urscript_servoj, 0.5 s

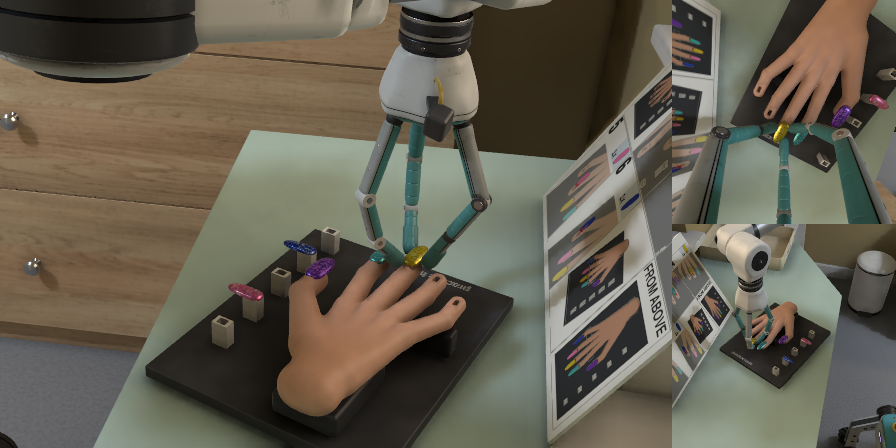R joints 99 26 -100 74 -86 82 80, 632 -60 62, 0 0 -100, -84 54 0, 18, tips 0 -17 200, 12 8 200, -12 7 199. Torso joints 259. Camera 513 -759 509, 6 86 -51, 100 -4 4
servoj([1.7260, 0.4501, -1.7418, 1.2907, -1.5024, 1.4313, 1.4033])
rq_move(229)
set_thumb([0.000, -0.017, 0.200])
set_index([0.012, 0.008, 0.200])
set_middle([-0.012, 0.007, 0.199])
set_torso([0.259])

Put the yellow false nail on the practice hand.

servoj([1.7248, 0.4498, -1.7421, 1.2920, -1.5035, 1.4295, 1.4050])
set_thumb([0.000, -0.018, 0.200])
set_index([0.013, 0.008, 0.200])
set_middle([-0.013, 0.007, 0.199])
